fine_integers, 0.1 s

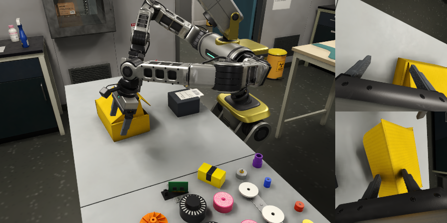R 469 -30 146, 31 26 -92, 93 12 34, 54. L 567 180 126, 31 -12 -94, 13 -98 17, 100. Base. Camera 659 970 623, -28 -81 -51, -94 34 -2
46902,-3003,14577,19399,23006,6147,5388,56718,17976,12633,29470,2344,4537,9977,0,0,0

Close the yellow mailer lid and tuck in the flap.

47014,-2995,14423,19421,23008,6084,5368,59677,15067,11953,29699,2262,3777,9977,7,-3,-1
